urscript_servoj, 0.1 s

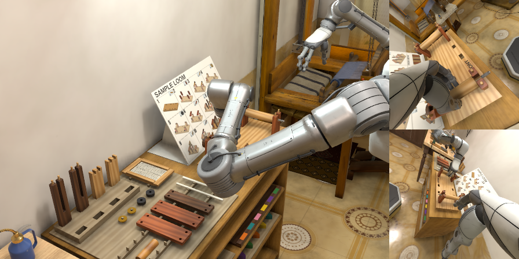R joints 48 51 -19 96 95 -93 -39, 648 -270 1002, 0 0 -100, 13 99 0, 104, tips 9 -10 133, 26 112 135, 6 113 135, -10 43 72. L joints 35 48 -34 115 64 -88 -13, 572 240 850, -9 29 -95, -38 87 30, 30, tips 15 -27 134, 25 -74 135, 7 -74 135, -12 -47 60. Torso joints 708. Base. Camera -424 1069 1678, 71 -49 -51, -58 -82 -2
servoj([0.8394, 0.8839, -0.3381, 1.6765, 1.6503, -1.6197, -0.6789]) # right
rq_move(0) # right
set_thumb([0.009, -0.010, 0.133]) # right
set_index([0.026, 0.112, 0.135]) # right
set_middle([0.006, 0.113, 0.135]) # right
set_ring([-0.010, 0.043, 0.072]) # right
servoj([0.6029, 0.8305, -0.5970, 2.0043, 1.1248, -1.5333, -0.2295]) # left
rq_move(180) # left
set_thumb([0.015, -0.027, 0.134]) # left
set_index([0.025, -0.074, 0.135]) # left
set_middle([0.007, -0.074, 0.135]) # left
set_ring([-0.012, -0.047, 0.060]) # left
set_torso([0.708])
set_base([0.000, 0.000, 0.0000])

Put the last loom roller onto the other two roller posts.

set_middle([0.007, 0.113, 0.135]) # right
set_ring([-0.010, 0.043, 0.071]) # right
servoj([0.6461, 0.8542, -0.5648, 2.0375, 1.1843, -1.5834, -0.1945]) # left
rq_move(164) # left
set_thumb([0.014, -0.023, 0.134]) # left
set_index([0.025, -0.078, 0.135]) # left
set_middle([0.007, -0.078, 0.135]) # left
set_ring([-0.011, -0.046, 0.060]) # left
set_base([0.000, 0.000, 0.0001])
